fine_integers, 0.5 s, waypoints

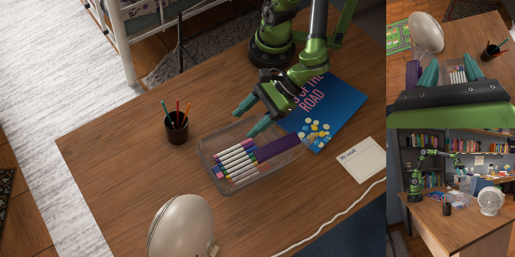R 518 -35 314, 45 -58 -68, -76 -65 5, 56. Camera 1067 -18 1172, -50 -14 -85, -23 97 -2
51839,-3453,31371,23557,-10564,9969,5595

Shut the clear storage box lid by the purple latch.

54547,4278,38754,23098,-9778,9397,5595
